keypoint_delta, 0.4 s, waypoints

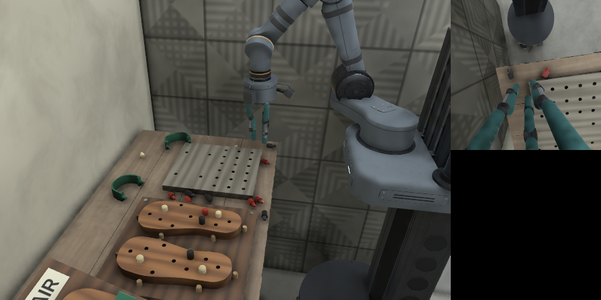R 113 598 1024, 6 100 -1, 40 -3 -92, 30. Camera 648, 0 54 84, 100 0 0

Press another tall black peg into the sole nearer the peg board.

R522509534501499502501499502
